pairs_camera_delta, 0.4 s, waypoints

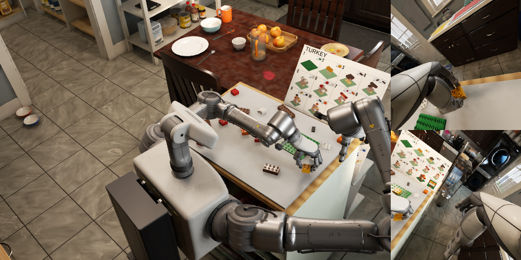R 510 59 1306, 11 73 67, 80 -47 38, 104, tips 9 -10 133, 25 112 135, 7 113 135, -11 113 131. L 443 147 1606, 11 73 67, -95 -13 30, 26, tips 15 -30 133, 25 -72 135, 7 -72 135, -11 -45 61. Base. Camera 1291, -11 -73 -67

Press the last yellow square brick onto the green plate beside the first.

R: position x=-1 y=-1 z=+0 rotation rx=-0.1 ry=+0.0 rz=+0.0 | L: position x=-11 y=-83 z=+56 rotation rx=+2.4 ry=+13.7 rz=+13.0 grip=-14 thumb thumb_x=+1 thumb_y=-28 thumb_z=-10 index index_x=-2 index_y=+15 index_z=-4 middle middle_x=-1 middle_y=+14 middle_z=-6 ring ring_x=+0 ring_y=-2 ring_z=+0 | base forward=+0 left=+0 turn_left=+0.0
